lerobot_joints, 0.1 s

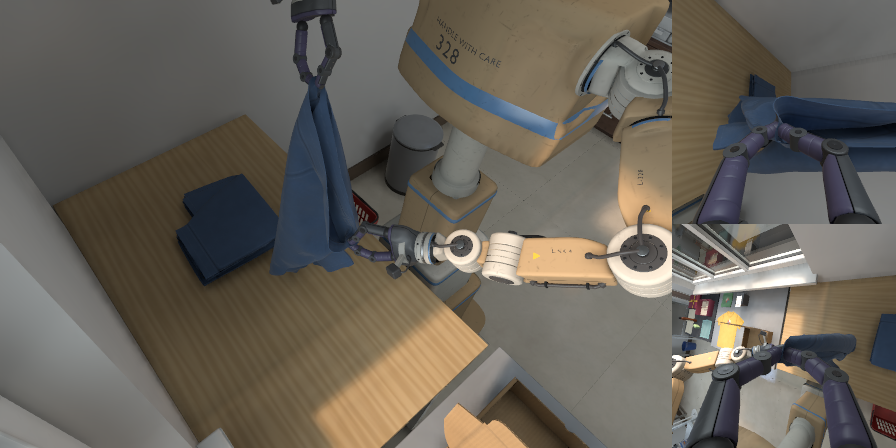R joints 138 31 -109 106 -44 23 -89, 434 -68 675, 35 54 -77, 16 -84 -52, 0, tips 0 -9 143, 0 6 142. L joints 67 43 -110 104 7 -5 -123, 435 60 361, 42 -80 -42, 6 -44 90, 0, tips 0 1 141, 0 -9 148. Torso joints 762. Base. Camera 833 445 1157, -40 -44 -80, -78 63 4
{"right_j1.pos": 137.7, "right_j2.pos": 30.6, "right_j3.pos": -108.5, "right_j4.pos": 106.4, "right_j5.pos": -43.9, "right_j6.pos": 22.9, "right_j7.pos": -89.5, "right_grip.pos": 0, "right_thumb_x.pos": 0.0, "right_thumb_y.pos": -9.1, "right_thumb_z.pos": 142.6, "right_index_x.pos": 0.0, "right_index_y.pos": 6.5, "right_index_z.pos": 142.5, "left_j1.pos": 67.2, "left_j2.pos": 42.9, "left_j3.pos": -110.4, "left_j4.pos": 103.7, "left_j5.pos": 7.2, "left_j6.pos": -5.4, "left_j7.pos": -122.9, "left_grip.pos": 0, "left_thumb_x.pos": 0.0, "left_thumb_y.pos": 0.6, "left_thumb_z.pos": 140.8, "left_index_x.pos": 0.0, "left_index_y.pos": -9.0, "left_index_z.pos": 147.7, "t1.pos": 762.4, "forward.pos": 0.0, "left.pos": 0.0, "turn_left.pos": 0.0}

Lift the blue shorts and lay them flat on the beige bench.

{"right_j1.pos": 137.8, "right_j2.pos": 30.6, "right_j3.pos": -108.5, "right_j4.pos": 106.4, "right_j5.pos": -43.9, "right_j6.pos": 23.0, "right_j7.pos": -89.3, "right_grip.pos": 0, "right_thumb_x.pos": 0.0, "right_thumb_y.pos": 15.5, "right_thumb_z.pos": 127.4, "right_index_x.pos": 0.0, "right_index_y.pos": -29.2, "right_index_z.pos": 116.8, "left_j1.pos": 67.2, "left_j2.pos": 42.9, "left_j3.pos": -110.4, "left_j4.pos": 103.7, "left_j5.pos": 7.2, "left_j6.pos": -5.4, "left_j7.pos": -122.9, "left_grip.pos": 0, "left_thumb_x.pos": 0.0, "left_thumb_y.pos": -21.0, "left_thumb_z.pos": 126.0, "left_index_x.pos": 0.0, "left_index_y.pos": 36.7, "left_index_z.pos": 110.0, "t1.pos": 762.4, "forward.pos": 0.1, "left.pos": -0.1, "turn_left.pos": 0.0}
